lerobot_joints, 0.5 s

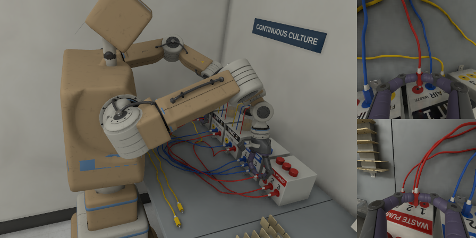R joints 117 1 -137 72 -70 30 63, 479 -244 74, 0 -27 -96, 0 96 -27, 5, tips 0 -12 129, 0 10 130. L joints 110 0 -132 64 -74 26 59, 485 237 46, 0 28 -96, 0 96 28, 5, tips 0 16 131, 0 -5 132. Torso joints 423. Base. Camera -57 -782 635, 34 82 -46, 94 -35 7
{"right_j1.pos": 116.8, "right_j2.pos": 1.4, "right_j3.pos": -136.6, "right_j4.pos": 71.7, "right_j5.pos": -69.6, "right_j6.pos": 30.2, "right_j7.pos": 63.3, "right_grip.pos": 4, "right_thumb_x.pos": 0.0, "right_thumb_y.pos": -11.7, "right_thumb_z.pos": 128.6, "right_index_x.pos": 0.0, "right_index_y.pos": 10.3, "right_index_z.pos": 129.9, "left_j1.pos": 109.8, "left_j2.pos": 0.4, "left_j3.pos": -132.2, "left_j4.pos": 64.0, "left_j5.pos": -74.2, "left_j6.pos": 25.8, "left_j7.pos": 58.7, "left_grip.pos": 4, "left_thumb_x.pos": 0.0, "left_thumb_y.pos": 16.4, "left_thumb_z.pos": 130.7, "left_index_x.pos": 0.0, "left_index_y.pos": -5.2, "left_index_z.pos": 131.9, "t1.pos": 423.4, "forward.pos": 0.0, "left.pos": 0.0, "turn_left.pos": 0.0}

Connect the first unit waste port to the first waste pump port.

{"right_j1.pos": 116.8, "right_j2.pos": 1.3, "right_j3.pos": -136.6, "right_j4.pos": 71.5, "right_j5.pos": -69.6, "right_j6.pos": 30.3, "right_j7.pos": 63.2, "right_grip.pos": 0, "right_thumb_x.pos": 0.0, "right_thumb_y.pos": 8.3, "right_thumb_z.pos": 114.4, "right_index_x.pos": 0.0, "right_index_y.pos": -21.6, "right_index_z.pos": 97.4, "left_j1.pos": 105.8, "left_j2.pos": -4.8, "left_j3.pos": -137.6, "left_j4.pos": 51.2, "left_j5.pos": -72.8, "left_j6.pos": 30.7, "left_j7.pos": 53.0, "left_grip.pos": 0, "left_thumb_x.pos": 0.0, "left_thumb_y.pos": -8.5, "left_thumb_z.pos": 110.6, "left_index_x.pos": 0.0, "left_index_y.pos": 29.4, "left_index_z.pos": 94.4, "t1.pos": 423.4, "forward.pos": 0.2, "left.pos": 0.1, "turn_left.pos": 0.0}
